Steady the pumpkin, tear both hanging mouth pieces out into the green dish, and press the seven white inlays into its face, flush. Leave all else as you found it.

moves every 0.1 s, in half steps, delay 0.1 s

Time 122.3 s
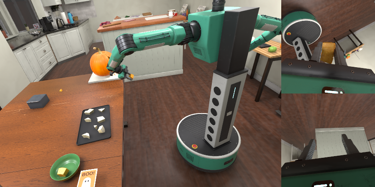C532 R696687659475570566407501464070e770584592 L460643553554579530517455588030e475548472

L417474399452466525500
L417474399453466530500
L417474399455466535500e523462477
L417476399455464539500e525462478
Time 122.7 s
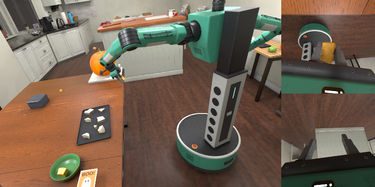C532 R696687659475570566407501464070e770585592 L442638532529595511499489599030e480540465

L417476399460464544500
L419474400461466544500
L422474402464468548500
L422474403467470551500e514464497
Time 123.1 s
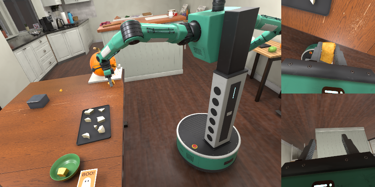C532 R696687659475570566407501464070e770585592 L424632510497599486472512595030e485531463

L423474406470472555500e514468497
L424474407473474558500e510472502
L433474413475478554500e504478506
L440474422477480549500e499488508
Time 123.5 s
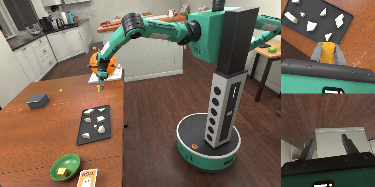C532 R696687659475570566407501464070e770585592 L408627491465587464449514585030e487525463

L454480439483484540500e495498507
L470486459487490529500
L485494478494496515500
L496498494
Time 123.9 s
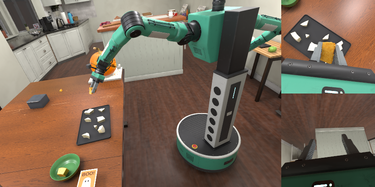C532 R696687659475570566407501464070e770585591 L401624481451574453439509579030e486524464

hold
hold
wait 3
L504500500
hold
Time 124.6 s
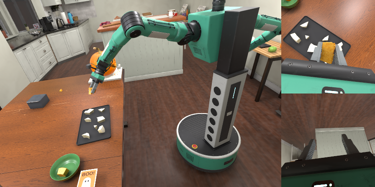C532 R696687659475570566407501464070e770585591 L401624481451574454439509579030e486525464

L503498499
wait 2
B502501503
B508505514
B516512529
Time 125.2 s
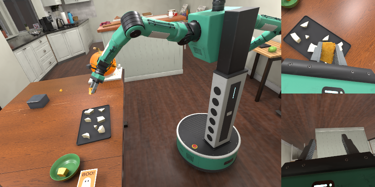C532 R696687659474570566407501463070e770585592 L401624481451574453439509579030e486525464

B524518543
B530523556
B535527565
B537529570
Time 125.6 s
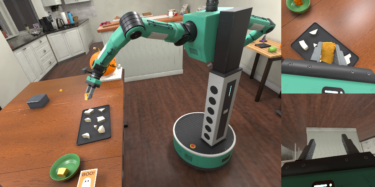C532 R670687673466570563412501452070e751585615 L399624460457573448430509571030e485525453

B539530573
B538530572
B534527565
B530524557
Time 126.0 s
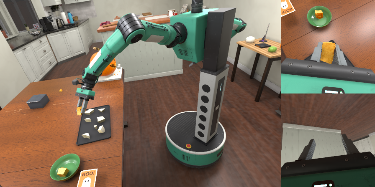C532 R621687689455571554424501435070e713585649 L399624425468574440417509555030e486525435

B524518544
B516512530
L506492501497500501500 B508506515
hold
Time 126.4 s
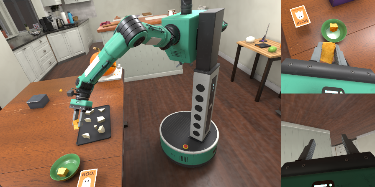C532 R586687693447571547434501425070e683584667 L404624400477574436410509543030e489524423

hold
hold
hold
L487510486
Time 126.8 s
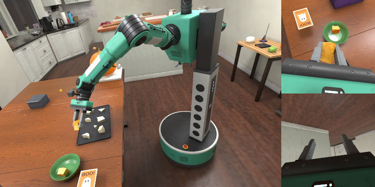C532 R586687693447570547434501425070e683584667 L405624399477573435410509543030e488524423

L474522469
L459538452
L448548439
L439556428502500501500
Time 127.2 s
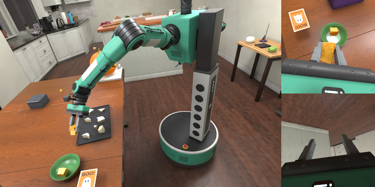C532 R586687693447570547434501425070e683585667 L398630392478573436410510543030e481532425

L437560428
L451566447
L469572465
L487562484
